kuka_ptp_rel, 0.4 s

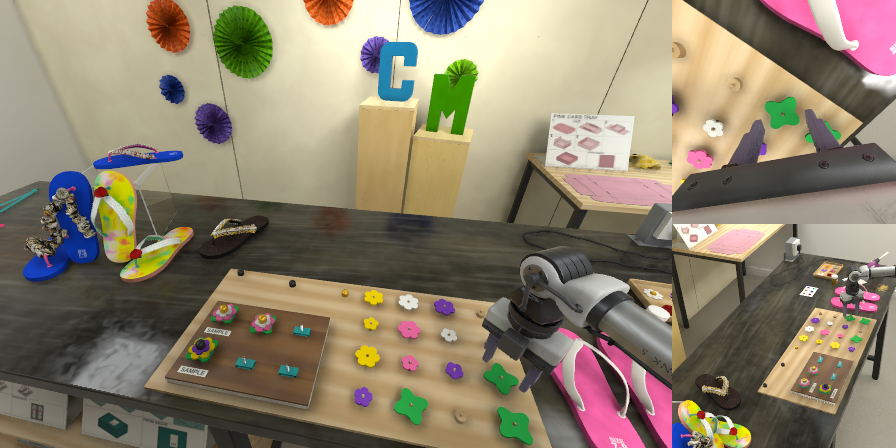R joints 78 98 -87 115 -81 90 73, 657 -148 54, 0 0 -100, -58 -82 0, 57. Torso joints 641. Base. Camera 254 30 555, 80 29 -53, 34 -94 0

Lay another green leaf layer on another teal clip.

PTP_REL {A1 -0.41, A2 -1.17, A3 -2.17, A4 0.05, A5 -1.98, A6 -1.47, A7 1.21}
